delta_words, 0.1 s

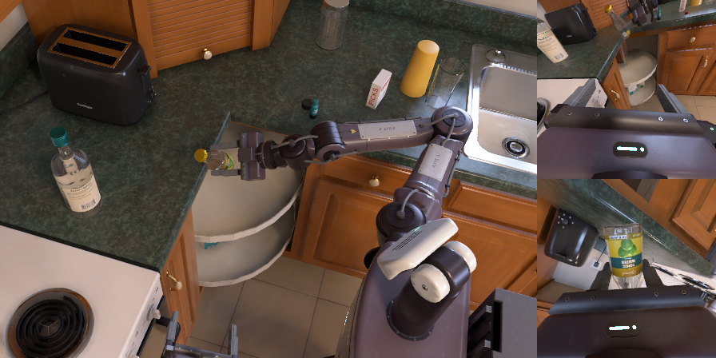R -64 1030 814, -92 38 14, 8 51 -86, 53. L -64 1031 394, 0 31 95, 95 29 -10, 110. Camera 1494, 5 80 59, 100 -6 0

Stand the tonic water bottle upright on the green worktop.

R left 30 up 22 near 9 tipnear 6 cw 3 tipleft 6 close 10 L right 0
